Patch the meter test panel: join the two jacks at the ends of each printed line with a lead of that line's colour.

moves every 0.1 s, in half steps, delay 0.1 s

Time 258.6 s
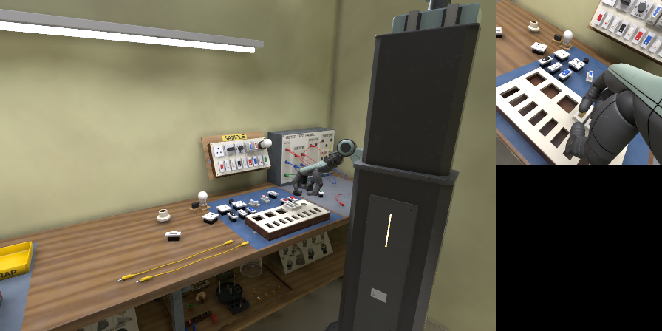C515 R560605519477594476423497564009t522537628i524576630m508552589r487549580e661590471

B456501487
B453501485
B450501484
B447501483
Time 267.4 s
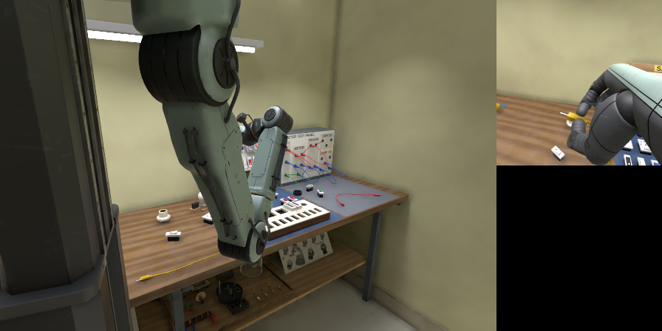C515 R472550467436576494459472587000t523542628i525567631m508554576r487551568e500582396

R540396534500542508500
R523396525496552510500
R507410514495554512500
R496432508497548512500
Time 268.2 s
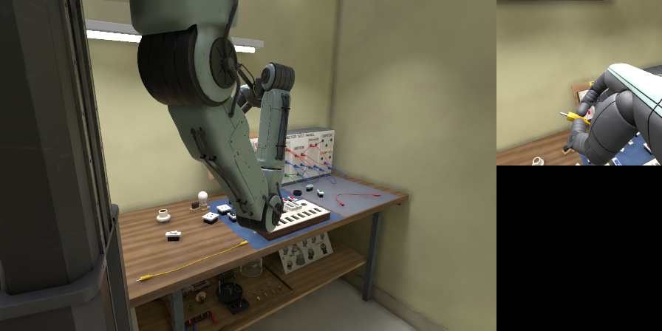C515 R482518478432568527512473596000t523542628i525567631m508554576r487551568e508572410

Rt500503499i500496498
Rm500499501r500500501
R498500498m500499502
R498500498r500499502
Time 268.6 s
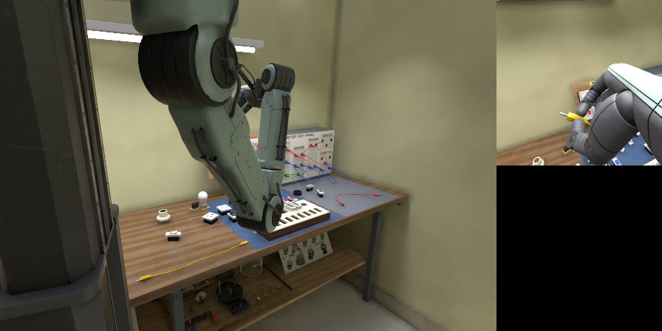C515 R482518478432568527511473596000t523542629i525567631m508554576r487551568e508572410

R498500500
hold
hold
hold
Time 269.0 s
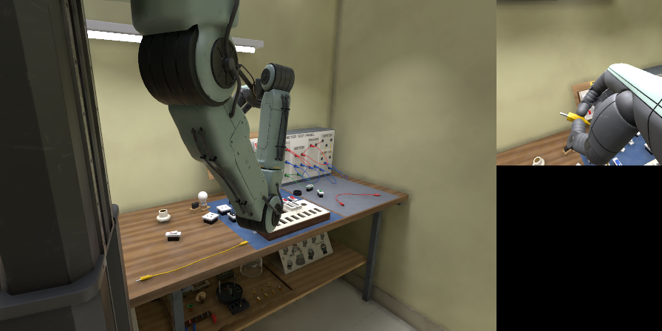C515 R481518478432568527511473596000t523542629i525567631m508553578r487550570e508572410

hold
hold
hold
hold
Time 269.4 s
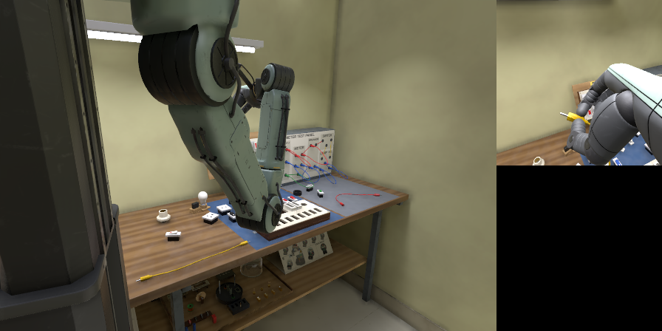C515 R481518478432568527511473596000t523542629i525567631m508553578r487550570e508572410

hold
B504500502
B508500503
B513500505
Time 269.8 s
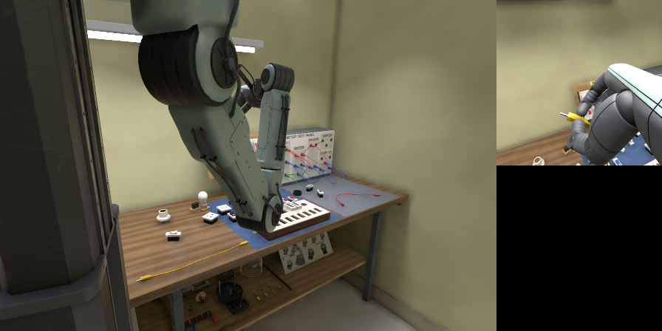C515 R481518478432568527511473596000t523542629i525567631m508553578r487550570e509572410

B517500506
B522500507
B525500509
B529500511
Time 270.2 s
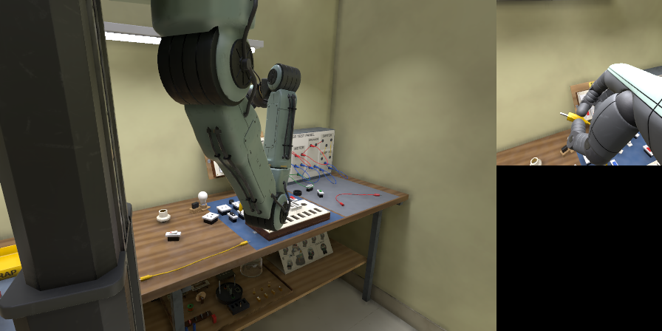C515 R487518481432568526509473596000t523542629i525567631m508553578r487550570e516572415

B533500512
B537500513
B540501515
B544501516
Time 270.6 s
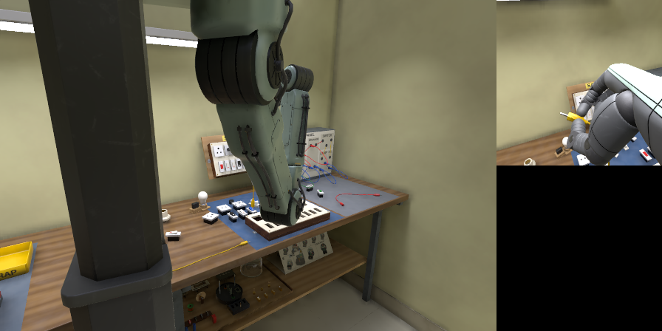C515 R495518486431568524506473596000t523542629i525567631m508553578r487550570e525572420

B547501515
B550501516
B553501519
B555501519
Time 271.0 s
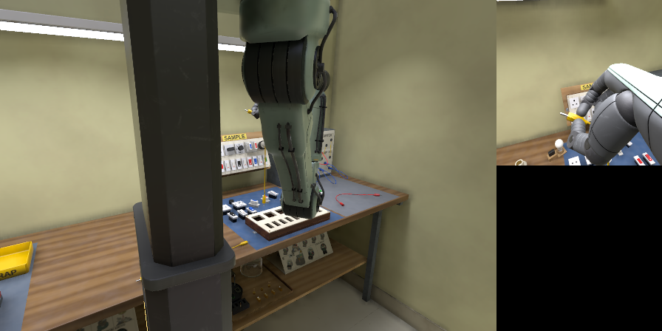C515 R509518496429568519500473596000t523542629i525567631m508553578r487550570e545572434

B558501520
B560501521
B561501522
R500500500 B563501522
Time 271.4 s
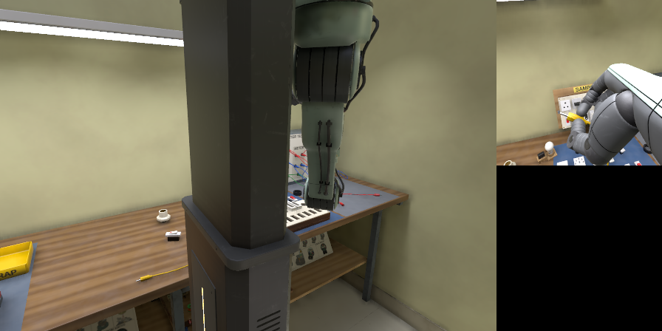C515 R522518507428568516495473596000t523542629i525567631m508553578r487550570e559572444

B564501523
B565502524
B566502524
B567502522
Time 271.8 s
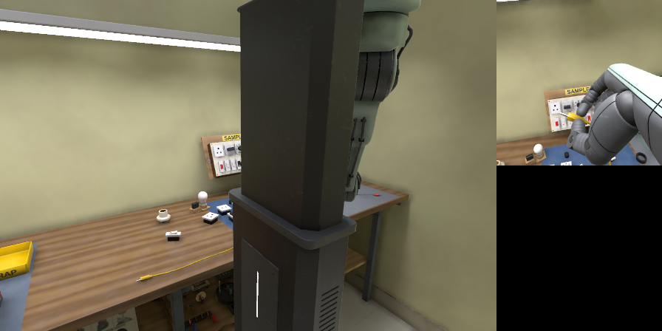C515 R538518522427568510487473595000t523542629i525567631m508553578r487550570e584572466

B567501522
B566501522
B566502524
B566502524
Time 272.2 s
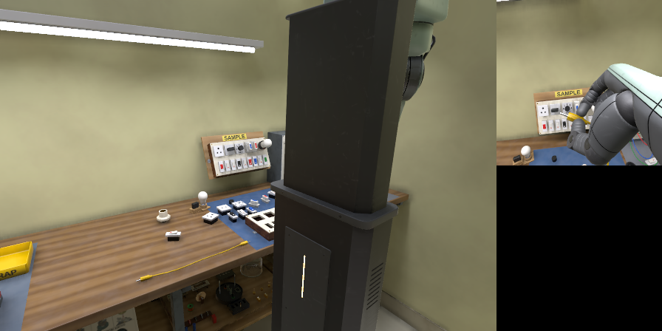C515 R552518537427568505482473594000t523542629i525567631m508553578r487550570e598572480

B564502521
B563501520
B561501521
B560501522
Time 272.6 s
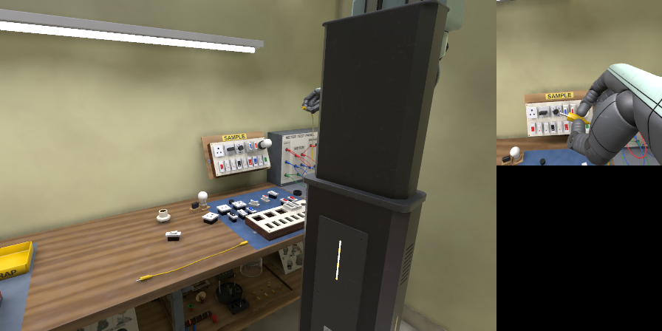C515 R565518553427568500475473593000t523542629i525567631m508553578r487550570e615572500

B558502521
B556501519
B553501517
B550501517
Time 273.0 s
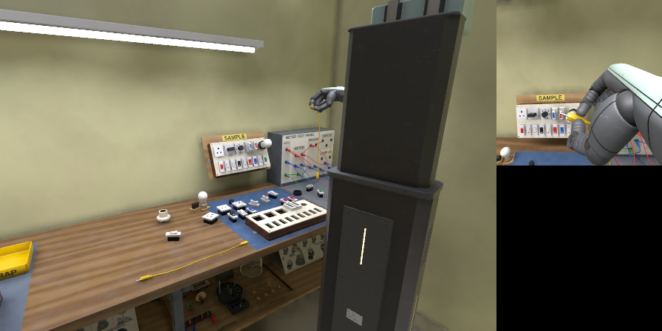C515 R576518568427568495469473591000t523542629i525567631m508553578r487550570e629572518

B547501517
B544501515
B541501514
B537501513
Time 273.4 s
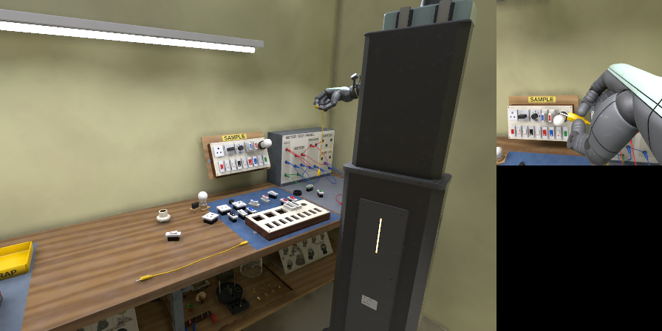C515 R584518581427568491464473589000t523542629i525567631m508553578r487550570e640572535

B534501511
B530501509
B526501508
B522500506
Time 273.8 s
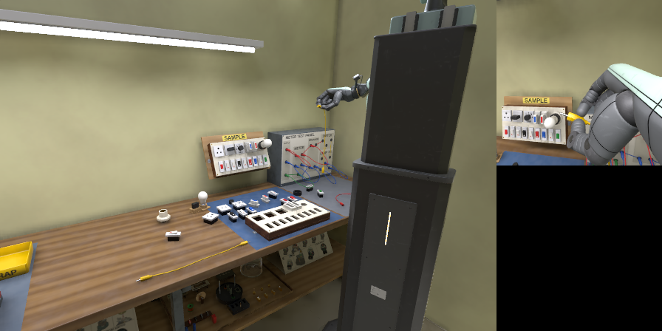C515 R590518591428568489461473588000t523542629i525567631m508553578r487550570e647572546

B517500505
B513500505
B509500505
hold
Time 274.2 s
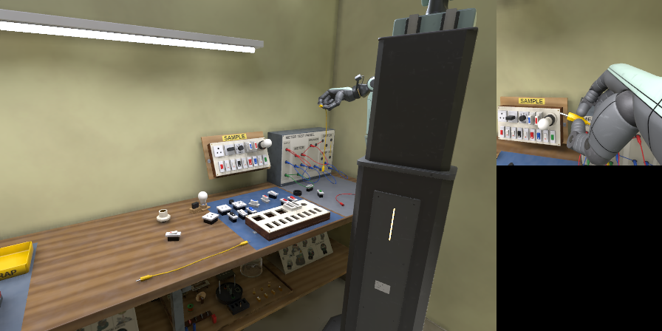C515 R593518597428568487459473587000t523542629i525567631m508553578r487550570e651572553

hold
hold
R500500498
hold
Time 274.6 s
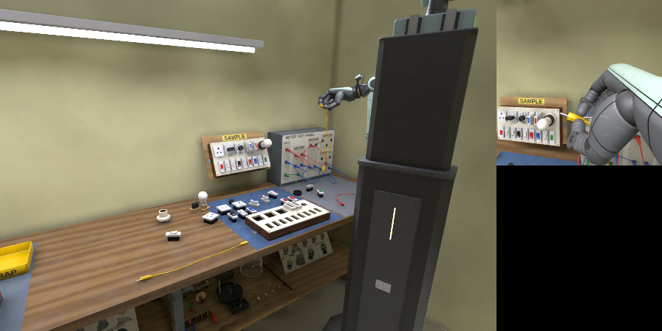C515 R593518597428568487459473587000t523542629i525567631m508553578r487550570e652572554

hold
hold
hold
hold
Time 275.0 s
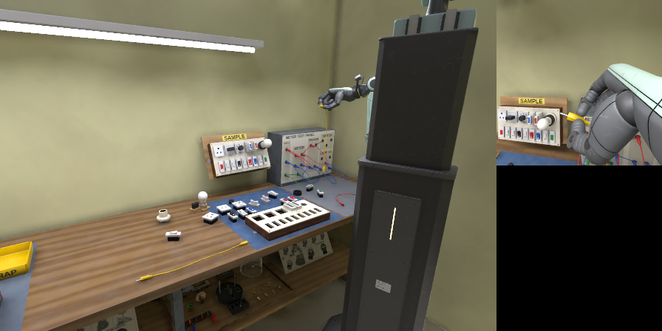C515 R593519597428568487459473587000t523542629i525567631m508553578r487550570e652572553

hold
hold
hold
hold
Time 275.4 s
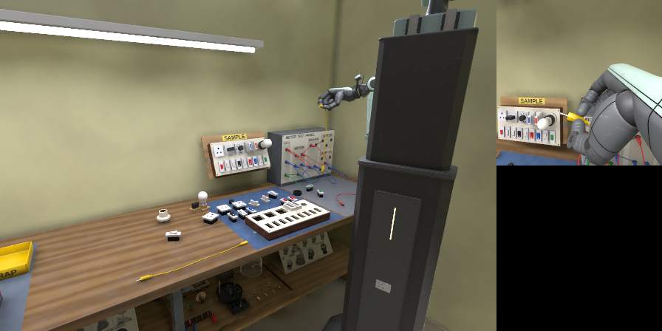C515 R593518597428568487459473587000t523542629i525567631m508553578r487550570e652572553

hold
hold
hold
hold
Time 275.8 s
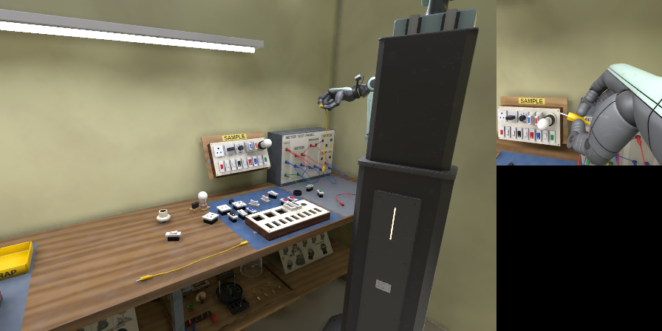C515 R593518597428568487459473587000t523542629i525567631m508553578r487550570e652572553

hold
R521512515498502500500
R541526532496506498500
R556552542494516496500
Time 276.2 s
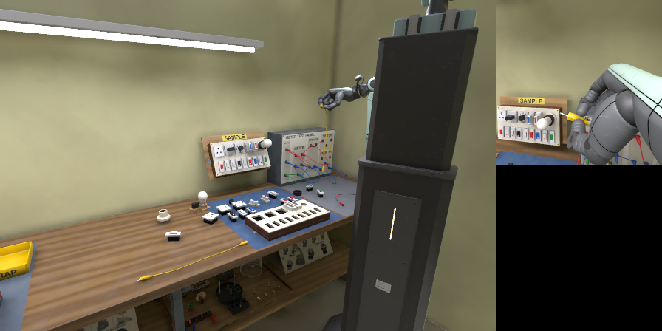C515 R594519598428568487459473587000t523542629i525567631m508553578r487550570e653573553

R560576541494528494500
R553596530494538490500t501504498m500500501
R547604520495546488500t501505498m499500500r500501499
R541608516495550486500i501495498m500500499
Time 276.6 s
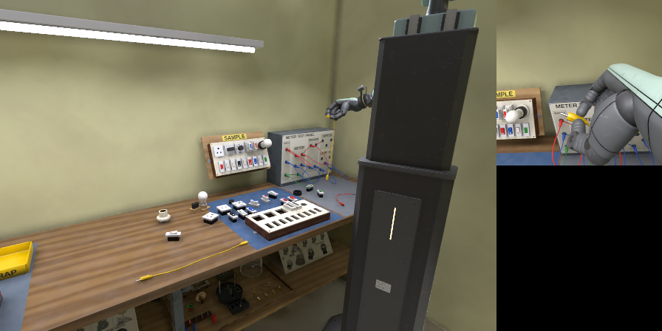C515 R607535607429571497476479595000t523542629i525567631m508553578r487550570e657580541

R537606514493552486500t501507497i501494497r500501498
R539602520493554484500i501493497m500501498
R541596528491556482500t501508497i501493496
R546592538489558482500
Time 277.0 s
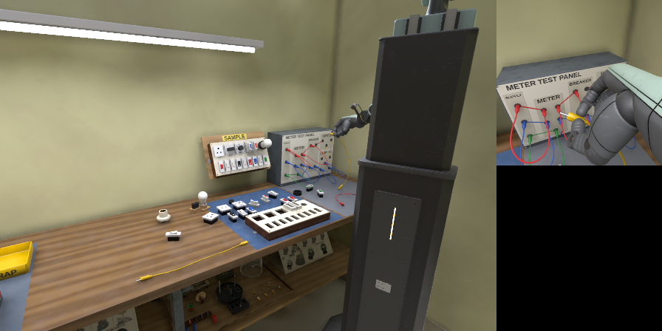C515 R616558612439577519512485598000t523542629i525567631m508554577r487552568e655589518

R550588552487558483500
R553580566485556483500
R552570580485554485500
R546562592485550489500
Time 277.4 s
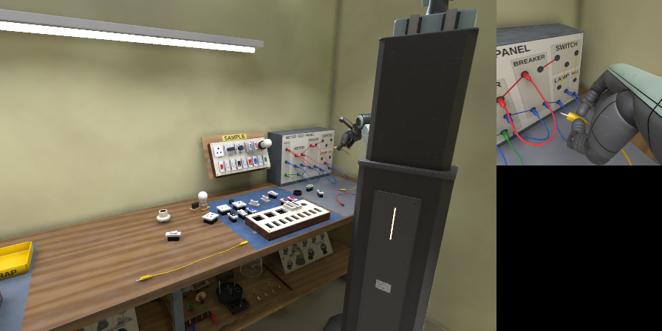C515 R628578623460586531550492586000t523542629i525567631m508554576r487552568e652590513

R538554600488544493500
R524548601490538496500
R508544600494532500500
R492542594496524502500
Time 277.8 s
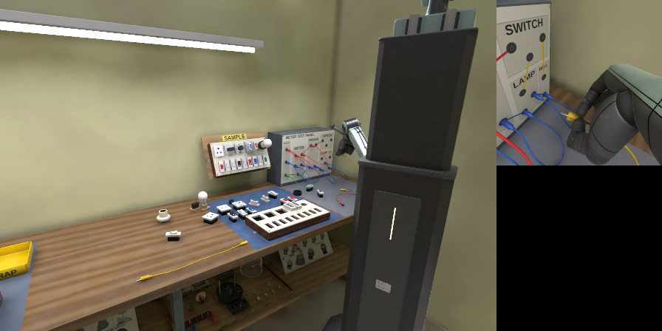C515 R638591644475591532575497567000t523542629i525567631m508554576r487552568e648585530

R472546585498518502500
R459546574500512500500
R456540554502506500500
R463528534
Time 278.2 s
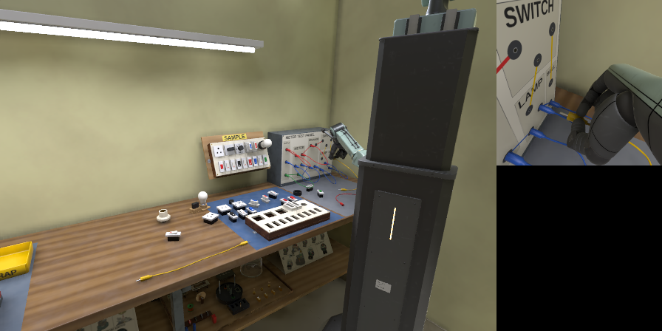C515 R633603664478592533583500555000t523542629i525567631m508554576r487552568e642576546

R479512515
hold
Rt501506497i501494497
R500498500500502500500t501503498i501496498
